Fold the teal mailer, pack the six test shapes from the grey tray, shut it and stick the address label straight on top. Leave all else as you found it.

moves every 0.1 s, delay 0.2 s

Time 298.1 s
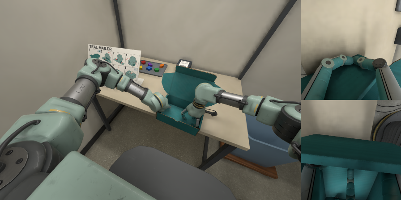C547 R562643345500600505421503439042t500471646i526515644m475513645e599563288 L524642375526576560490440579006t500513643i506502640m487495643e449562349

Lt500495498
hold
Ri503502503 Lm512504496
Li494497499
hold
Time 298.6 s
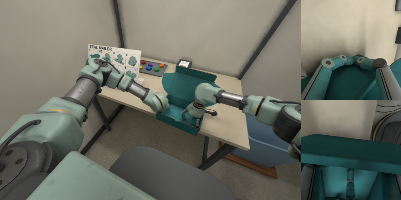C547 R562643345500600505421503439042t500471646i526515644m475513645e600563288 L524642375526576559491441580007t500513643i506502640m487495643e450562349

R502513499 L501519500t500492496i491500496m515506492
R502511499 L501514501500500499500t500486492i483504489m523511485
R502509499 L501508502496500498500t500485491i482504488m524511484
R502507499 L501502503493500497500i483504488
R504505500 L503497504493501497500
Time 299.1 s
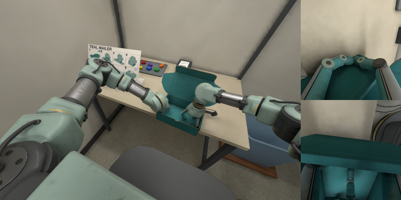C547 R562643345500600505421503439042t500471646i526515644m475513645e600563288 L524642375526577558491442581006t500513643i506503640m487496643e449561348

R510505503501497501500m498502501 L509496506495500498500
R518505508501496501500 L515497507497498499500
R524505511501494501500 L519498507499497499500
R525506511501494502500 L519498506500496500500
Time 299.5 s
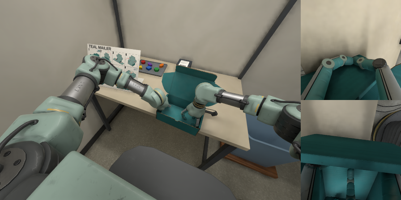C547 R562643344500600505421503438042t500470646i526515644m475514646e600562286 L525642375527581552489449585005t500511642i506502640m488494644e449559347

R519510507 L514498503
R511514503 Lt500490495i488503492m517509490
Lt500497499i496501498m505503498
Lt500501500i501500500m499500500
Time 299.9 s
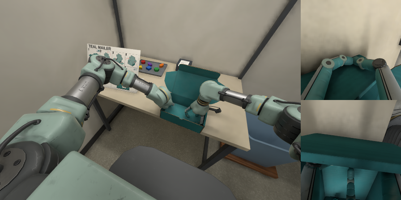C547 R568643348499600505424502435043t500470646i526515644m475515646e600564285 L530641377525581553486449585005t500511642i506502641m488494644e454559347

Lt500502500i502499500m498499500
Lt500503499i502498499m498499499
Lt500504500i504497501m497498500
Lt500509502i511490504m494496501
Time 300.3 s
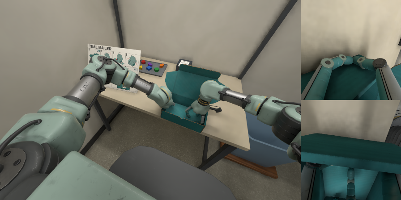C547 R569643349500600505424503435044t500471646i527516644m475515646e600564286 L530641377526581553486449585010t500514643i508501641m485493645e454559348

Lt500511503i514487505m495496502
Lt500512503i510489504
Lt500503502i505495502m498498501
Li501498501
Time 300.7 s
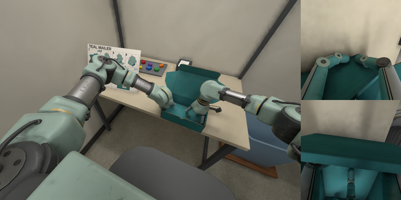C547 R569643349500600505424503435044t500471646i527516644m475515646e600564286 L530641377526581553486449585030t500524645i519491645m480489646e454559348

Lt500497500
hold
Li501498501
hold
Ri502500502
Lt500501500i503497501m498499500
L499486497497500501500t500509500i511493501m492495500
Rt500499500i501500502m499500500 L497464493492500504500i513492501
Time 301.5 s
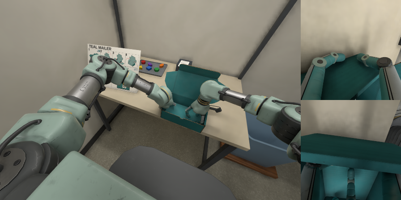C547 R569643349500600505424503435044t500471646i527516644m475515645e599564286 L530641377526581553486449585033t500525646i521488646m478488646e454559348

R503514497m500499500 L494442490487500506500
Ri500499502 L493430488484500508500i502499500
Rt500501500i498498502m502498500 L486433485484502507500
Rt500503500i496497502m504497500 L475443482486506506500i497502499
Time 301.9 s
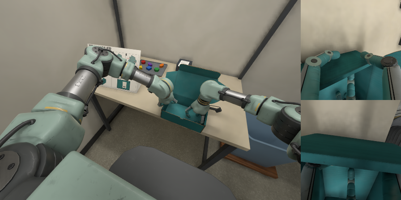C547 R569643349500600504424503435044t500471645i527516644m475515645e599564286 L528627374521587544488458590054t500534646i532481647m471483646e453546348

Ri495497501m505496499 L465453481487510504500
L459459483486514503500i499501500
Ri497497501m501499500 L467466499485516503500
Rt500501500i499498502m498501501 L481474521484518502500
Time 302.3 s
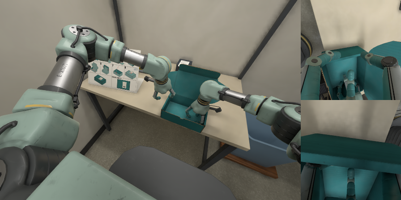C547 R569643349500600504424503435039t500472646i526516644m479512644e599564286 L518610368519594529498471596052t500534646i530483646m471483646e441533345

Rt500499500i500499502m497502501 L496482541484518501500
Ri501499502m496502501 L506488552484518499500
Rt500498501i502500503m496503502 L510492552486517498500
R503514497502499502500m495503502 L510495547488515498500
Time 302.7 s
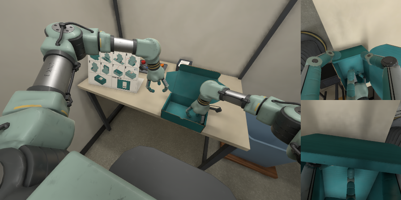C547 R569643349500600504424503435040t500471645i526516643m478512645e600564286 L514603377521598507518489598052t500534646i530483647m471483646e439534345

Rm496502502 L509496542490513497500
L509496537492511498500
R503514497 L508496534494508498500
Rm495503502 L507497526496505499500
